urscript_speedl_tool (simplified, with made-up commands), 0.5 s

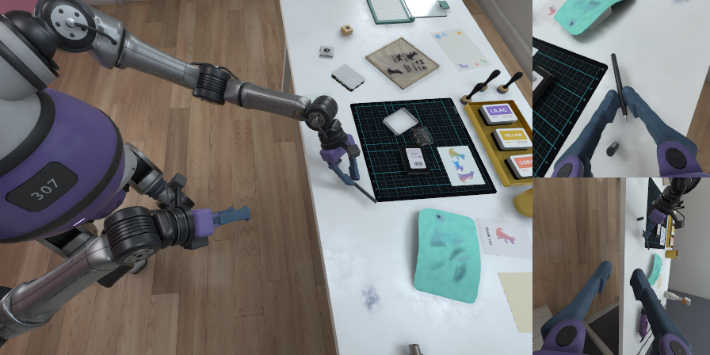R -62 537 165, 68 64 36, 72 -67 -18, 32. L 242 661 307, 49 69 -53, -73 0 -68, 6. Camera 706, 0 91 42, 100 0 0

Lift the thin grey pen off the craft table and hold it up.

right: speedl(in_tool([0.000, 0.000, 0.000, 0.00, 0.00, 0.00]), a=5)
right: rq_move(174)
left: speedl(in_tool([0.011, 0.003, -0.012, -0.01, 0.01, 0.01]), a=5)
left: rq_move(255)
